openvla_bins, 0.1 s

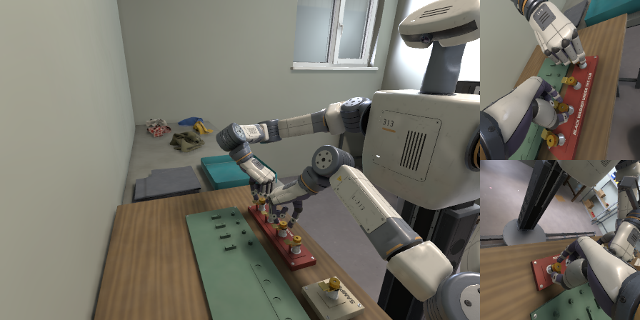R 72 124 802, 0 94 34, 90 15 -40, 13, tips 15 27 124, 15 66 126, 7 43 74, -10 41 65, -22 39 60. L 120 169 678, -1 94 34, 90 16 -40, 12, tips 15 -28 124, 15 -67 126, 6 -43 74, -10 -40 66, -21 -39 59. Base. Camera 457, 0 -94 -35

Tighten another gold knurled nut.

128 128 128 128 129 128 14 128 130 128 128 126 128 128 128 128 128 128 128 128 128 128 128 128 128 128 129 129 13 128 126 128 128 130 128 128 128 128 128 128 128 128 128 128 128 128 128
